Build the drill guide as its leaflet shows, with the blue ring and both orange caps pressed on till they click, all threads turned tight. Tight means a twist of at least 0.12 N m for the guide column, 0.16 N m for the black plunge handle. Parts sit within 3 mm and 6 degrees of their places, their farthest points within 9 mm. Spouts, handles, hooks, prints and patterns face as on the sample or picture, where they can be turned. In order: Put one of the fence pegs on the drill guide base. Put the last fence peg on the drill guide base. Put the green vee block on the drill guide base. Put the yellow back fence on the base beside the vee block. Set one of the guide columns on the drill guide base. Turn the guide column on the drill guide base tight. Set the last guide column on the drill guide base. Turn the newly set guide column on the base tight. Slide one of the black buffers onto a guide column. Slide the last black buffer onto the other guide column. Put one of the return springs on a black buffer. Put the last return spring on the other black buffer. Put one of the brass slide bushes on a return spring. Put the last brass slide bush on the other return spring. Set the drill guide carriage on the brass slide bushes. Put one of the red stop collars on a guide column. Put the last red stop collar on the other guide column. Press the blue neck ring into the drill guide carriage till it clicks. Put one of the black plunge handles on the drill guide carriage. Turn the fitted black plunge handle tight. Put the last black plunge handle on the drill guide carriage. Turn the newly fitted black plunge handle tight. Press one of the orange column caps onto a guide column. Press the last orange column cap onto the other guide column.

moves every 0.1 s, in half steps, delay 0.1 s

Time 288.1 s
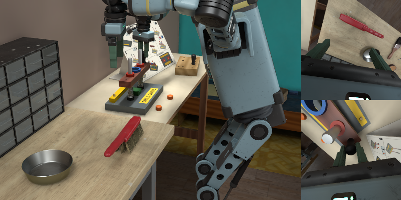C524 R495652731501600500427501568027e544592789 L477602551500600500491500400110e547552523

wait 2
R500500500500532500500
R500500500500564500500
R500500500500586500500
R500502500500600500500e502496502
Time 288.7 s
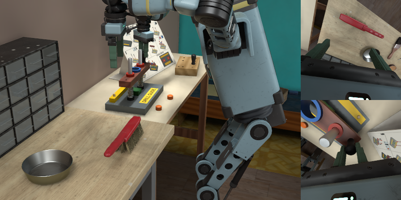C524 R495652731501600500451501587027e544592789 L477602551500600500491500400110e547552523

R500502500500606500500
R500502500500606500500
R500502500500608498500e500498500
R500502500500608498500
